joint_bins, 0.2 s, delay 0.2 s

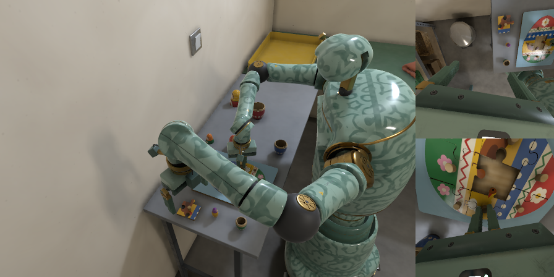R joints 106 7 -104 100 -119 90 -44, 446 27 33, 1 0 -100, 94 34 1, 12. L joints 151 57 -119 86 -113 129 130, 520 398 309, 1 -1 -100, -48 -88 1, 110. Torso joints 200. Base. Camera 301 809 939, 25 -69 -68, -96 -27 -8

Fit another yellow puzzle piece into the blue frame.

128 128 128 128 128 128 128 97 128 128 128 128 128 128 128 255 128 128 128 128
